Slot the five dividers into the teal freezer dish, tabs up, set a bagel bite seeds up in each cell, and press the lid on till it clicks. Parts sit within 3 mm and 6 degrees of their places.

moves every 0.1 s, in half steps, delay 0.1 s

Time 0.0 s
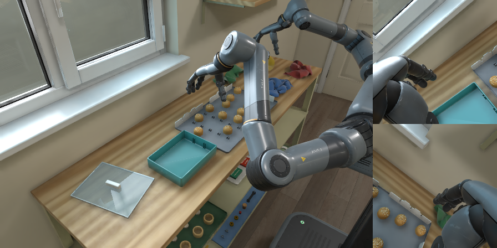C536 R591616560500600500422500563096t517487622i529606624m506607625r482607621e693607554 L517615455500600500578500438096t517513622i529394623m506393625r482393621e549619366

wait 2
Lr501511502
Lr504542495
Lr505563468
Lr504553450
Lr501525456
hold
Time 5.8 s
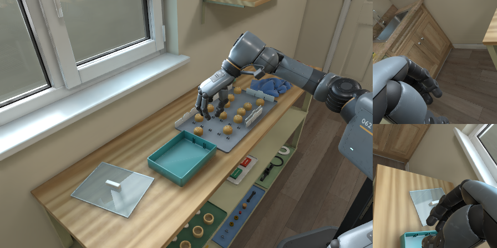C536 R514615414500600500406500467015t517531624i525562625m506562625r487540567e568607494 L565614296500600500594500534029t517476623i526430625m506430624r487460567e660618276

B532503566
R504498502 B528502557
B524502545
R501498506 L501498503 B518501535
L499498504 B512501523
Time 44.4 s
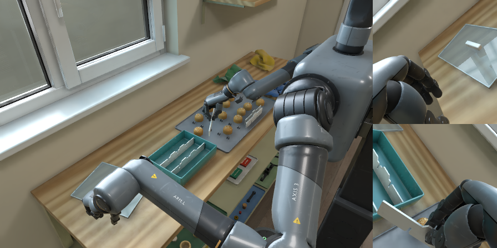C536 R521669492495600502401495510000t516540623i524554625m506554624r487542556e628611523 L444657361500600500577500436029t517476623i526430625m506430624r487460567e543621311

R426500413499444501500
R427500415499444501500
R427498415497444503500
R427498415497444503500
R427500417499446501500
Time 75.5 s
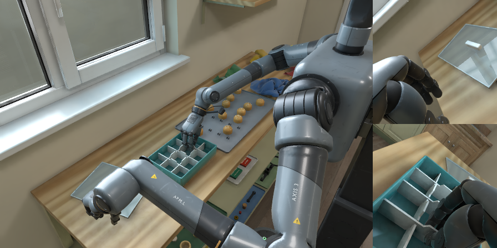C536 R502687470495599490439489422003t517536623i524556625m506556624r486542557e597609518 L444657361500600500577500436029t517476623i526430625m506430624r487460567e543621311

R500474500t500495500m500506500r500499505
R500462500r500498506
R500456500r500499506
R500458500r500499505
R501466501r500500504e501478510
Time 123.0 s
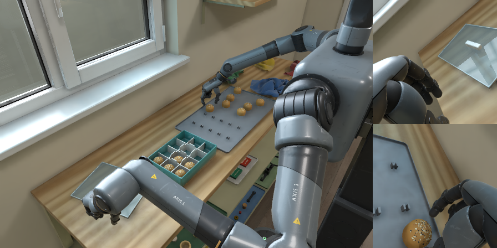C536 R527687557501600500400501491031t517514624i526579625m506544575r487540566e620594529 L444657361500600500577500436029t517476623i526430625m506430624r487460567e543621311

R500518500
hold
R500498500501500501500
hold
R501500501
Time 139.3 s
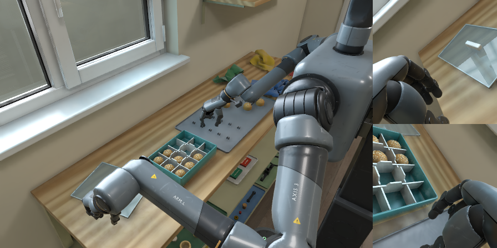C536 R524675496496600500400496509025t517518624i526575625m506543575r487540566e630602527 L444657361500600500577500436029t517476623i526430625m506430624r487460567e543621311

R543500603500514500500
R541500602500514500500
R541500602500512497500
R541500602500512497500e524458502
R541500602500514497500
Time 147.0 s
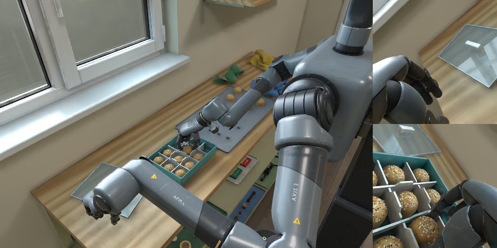C536 R497686466495600500400495505021t518520624i526572625m506544568r487541560e598619513 L444657361500600500577500436029t517476623i526430625m506430624r487460567e543621311

Rt500502500i500498500
R500498500t500501500i500499500m500500499r500500499
R500496500t501500500i500501500m500500499
R500496500t500499500i500501500
R500496500t500498500i500502500
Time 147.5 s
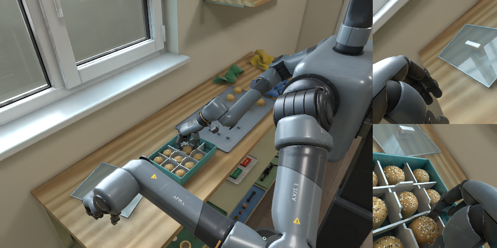C536 R497686466495600500400495505023t517519624i526573625m506544568r487541560e598618513 L444657361500600500577500436029t517476623i526430625m506430624r487460567e543621311

Rt500498500
R500494500m500500502r500500502
R500480500i500501500m500500504r500500504e497486508
R504464504m500500505r500499505e501478516
R518456522500502500500m500500504e519472526
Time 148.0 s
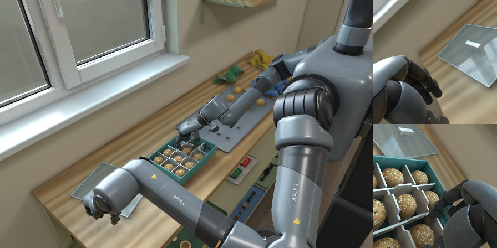C536 R497684466495600500400495505025t517517624i526574625m506543570r487541562e598617514 L444657361500600500577500436029t517476623i526430625m506430624r487460567e543621311

R536458543500504500500t499500500m500500503r500500503e542470535
R555472564500504500500e563468540
R566488575499504499500e577466540
R569496581500506497500
R569500581500506497500
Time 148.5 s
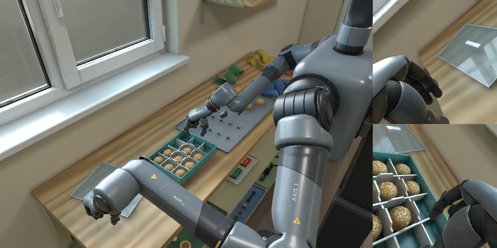C536 R508675479495600500400495508026t517517624i526575625m506543575r487540567e611609523 L444657361500600500577500436029t517476623i526430625m506430624r487460567e543621311

R570500580500506497500
R570500580499506499500
R569500581499506499500e575452512
R570502582500506497500
R569500581500506497500
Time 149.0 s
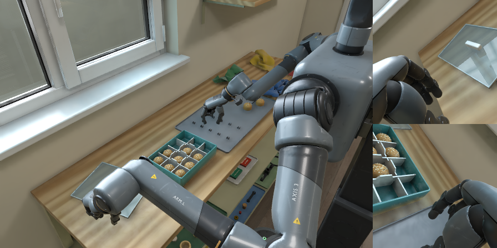C536 R528675503496600500401497514026t517517624i526575625m506543575r487541567e636596528 L444657361500600500577500436029t517476623i526430625m506430624r487460567e543621311

R569502581
R569500581500504500500
R569500581500506497500
R569500581500506497500
R570502580499506499500
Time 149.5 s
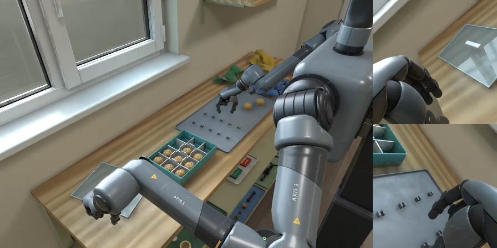C536 R545675522498600500402498518026t517517624i526575625m506543575r487541567e650586527 L444657361500600500577500436029t517476623i526430625m506430624r487460567e543621311

R571502581499506499500
R569500581501506499500
R569500581501506499500
R570502580499506499500
R566502578499506499500
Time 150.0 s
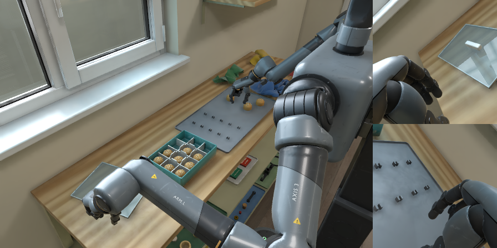C536 R566675546499600500403499524026t517517624i526575625m506543575r487541567e659573523 L444657361500600500577500436029t517476623i526430625m506430624r487460567e543621311

R560504572501506499500
R551510562501504499500
R541518549500504497500e470474512
R527522535
R516526520
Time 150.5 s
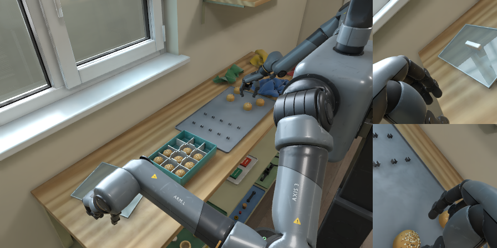C536 R578677562499600500404499528026t517517624i526575625m506543575r487541567e657568523 L444657361500600500577500436029t517476623i526430625m506430624r487460567e543621311

R513522507
R504508502500502500500
hold
hold
R493508487t500498500i500503500
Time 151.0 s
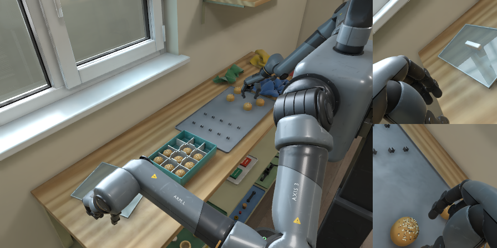C536 R581681565500600500404500530026t516517624i526575625m506543575r487541567e655569524 L444657361500600500577500436029t517476623i526430625m506430624r487460567e543621311

R487518474t500497500i500504500
R492530474
R493536484
R496536493
R499530499
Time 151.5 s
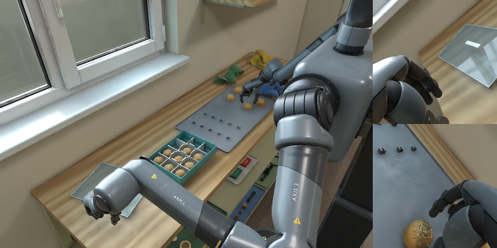C536 R579688560500600500404500529030t516514624i526579625m506543575r487541567e659580523 L444657361500600500577500436029t517476623i526430625m506430624r487460567e543621311

R500518500
hold
hold
R500500500
Rt501504500i500498500
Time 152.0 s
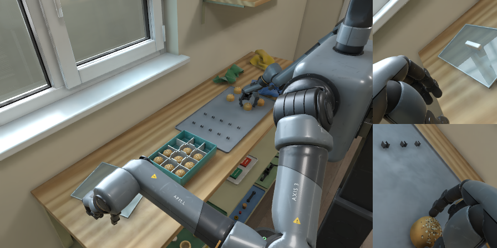C536 R579691560500600500404500529030t516514624i526579625m506543575r487541567e659583523 L444657361500600500577500436029t517476623i526430625m506430624r487460567e543621311

Rt500506500i499495500
R500502500
R500502500t500505500i500495500
Rt500500499i500499500
Rt501504499i500496499m500500499r500500499
R500498500t501508498i499492498m500500497r500500497
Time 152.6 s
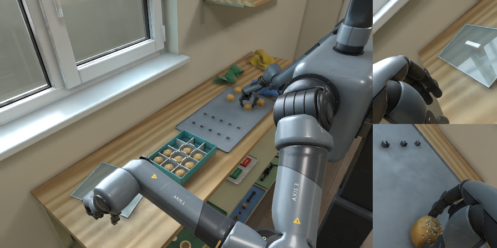C536 R579691560500600500404500529024t517519623i526574625m506543574r487541567e659583523 L444657361500600500577500436029t517476623i526430625m506430624r487460567e543621311

R500482500t501511498i499490498
R500462500m500500497r500500497
R493438496500498500500i499490499m500500497r500500497
R486422488500496500500m500500497
R465424469500494500500m500500497r500500497
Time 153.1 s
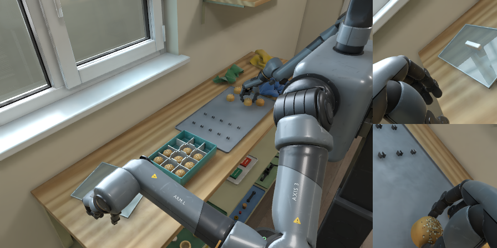C536 R578682559500600500404500529021t516521623i526573625m506544570r487541562e660576523 L444657362500600500577500436029t517476623i526430625m506430624r487460567e543621311

R445442448500494500500i499491498m500500497r500500497
R428466433500492500500
R423486430499492501500m500500497r500501497
R417496427499492501500
R417500427500492503500
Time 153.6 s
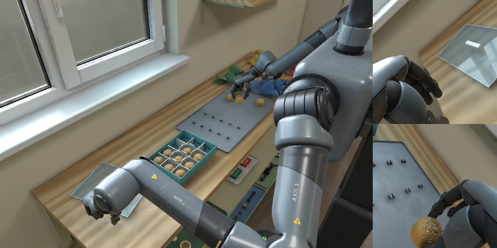C536 R559671542499600500402499522021t516521623i526572625m506544565r487541557e657574524 L444657361500600500577500436029t517476623i526430625m506430624r487460567e543621311

R418500426500490503500t502510499m500501498r500501499e458536520
R420500427500492503500
R420498427501492501500
R420500427501492501500
R417498427500492503500
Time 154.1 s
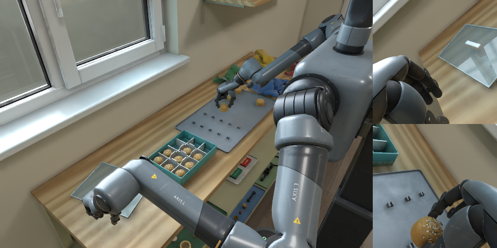C536 R539671524498600501401498515021t516521623i526572625m506545563r486542557e647583528 L444657361500600500577500436029t517476623i526430625m506430624r487460567e543621311

R420500427499492501500
R420500427500492500500
R420498427501492501500e419536499
R420498427500492503500e418530495
R420498427500490503500
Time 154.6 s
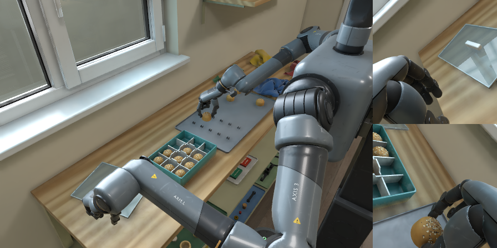C536 R516671503497600500400497506021t516521623i526572625m506545563r486542557e623596529 L444657361500600500577500436029t517476623i526430625m506430624r487460567e543621311

R420498427500492503500
R420500427500492503500
R423502430500492503500
R427502434501492501500e420516468
R438508443501494501500e432512469
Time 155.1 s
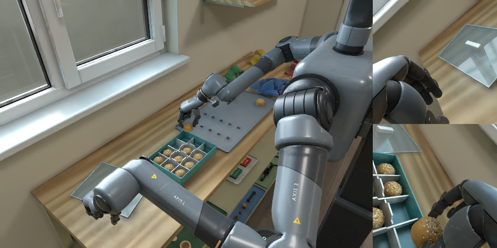C536 R496671485496600500400496499021t516521623i526572625m506545563r486542557e605603524 L444657361500600500577500436029t517476623i526430625m506430624r487460567e543621311

R449514452500494503500
R466522467
R479524481500496503500
R492518491
hold
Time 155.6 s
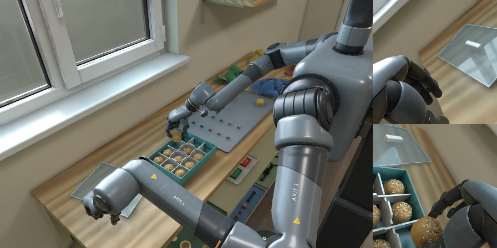C536 R486677475495600500400495495021t516521623i526572625m506545563r486542557e591607516 L444657361500600500577500436029t517476623i526430625m506430624r487460567e544621311

Rt503509499
R501500501
hold
hold
hold
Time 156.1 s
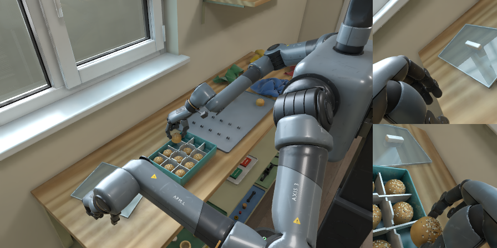C536 R486677476494600500400494495021t517521624i526572625m506545563r486542557e592608516 L444657361500600500577500436029t517476623i526430625m506430624r487460567e543621311

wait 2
R501520499t501508498i499492498
R500540497t501506499i499494499
R500542497t501505499i499495499m500500501
R500528497500500500500t502504499i500496499m500500502r500500501
R501516499t501503500i499497499m500500503r500500502
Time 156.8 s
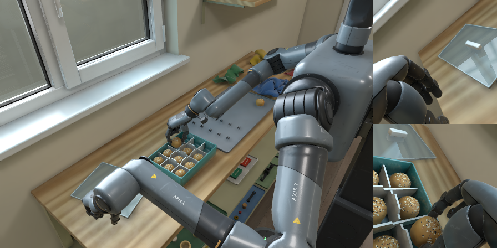C536 R486684475495600500400495495022t517520623i526573625m506545564r486542557e591612513 L444657361500600500577500436029t517476623i526430625m506430624r487460567e543621311

Rr500499503
Rt500503500m500499503r500499503
Ri500498500
Rt500502500
Rt500501500i500499500m500501499r500500499
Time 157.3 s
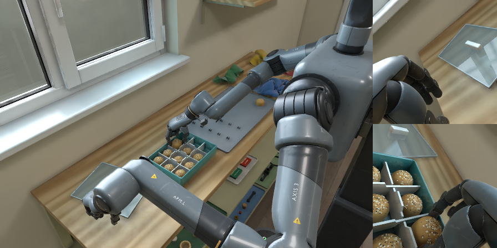C536 R486685475495600500400495495023t517519624i526573625m506544568r487541560e591612513 L444657361500600500577500436029t517476623i526430625m506430624r487460567e543621311

R499498501t500499500i500500499
R499496501t500499500i500501500
R500496500
hold
R501494501t500499500m500499501r500500501
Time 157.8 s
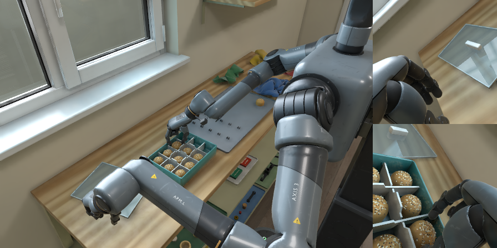C536 R486685475495600500400495495025t517518624i526575625m506545567r487541559e591612513 L444657361500600500577500436029t517476623i526430625m506430624r487460567e543621311

R501478501m500499504r500499504
R504462504m500500505r500499505
R521458527499504499500i500501500m500500506r500499505e520466530
R538464558500508497500r500500504
R553478579501512499500m500500503
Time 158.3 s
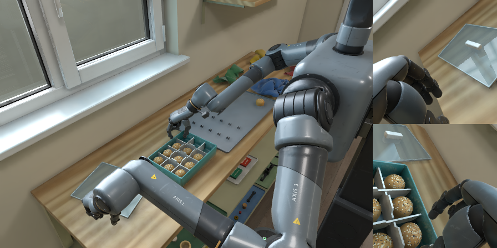C536 R490676481495600500400495498026t517517624i526575625m506544573r487540565e596606519 L444657361500600500577500436029t517476623i526430625m506430624r487460567e543621311

R561490588499514499500
R564498591499514499500
R563500589500514497500e567474527
R561500591500514497500e566470523
R561500591499514499500e565470519
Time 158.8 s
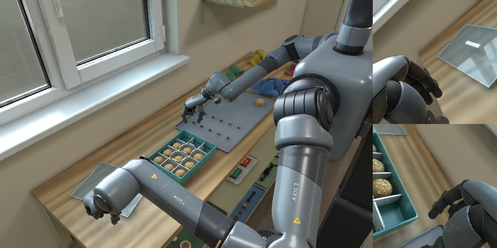C536 R505675503496600500401496509026t517517624i526575625m506544575r487540566e612602526 L444657362500600500577500436029t517476623i526430625m506430624r487460567e543621311

R563502592501514499500e565474513
R564502591500514497500e559472510
R563500589499514499500e556470507
R563500589499514499500e551470504
R561500591501514499500e548470501
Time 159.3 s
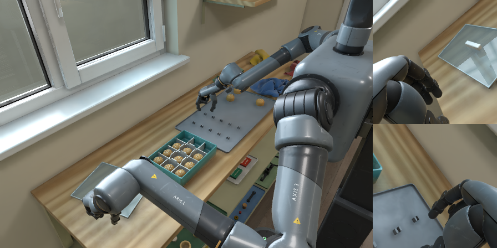C536 R521675527497600500403497522026t517517624i526575625m506544575r487540566e628594529 L444657362500600500577500436029t517476623i526430625m506430624r487460567e543621311

R563500592501514499500
R563500592500514497500
R564500591499514499500
R563500589499514499500
R563500589500514497500
